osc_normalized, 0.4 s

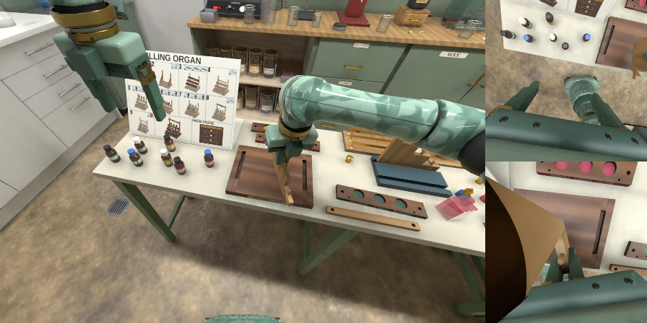R 520 -110 116, 14 2 -99, 14 -99 0, 12. L 478 204 309, 0 0 -100, -26 -97 0, 99. Base. Head 0 50. Camera 172 0 520, 64 0 -77, 0 -100 0

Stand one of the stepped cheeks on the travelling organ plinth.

[0.182, 0.497, -0.007, 0.002, -0.010, -0.379, 1.00, 0.000, 0.000, 0.000, 0.000, 0.000, 0.000, -0.80, 0.000, 0.000, 0.000, 0.000, 0.000]
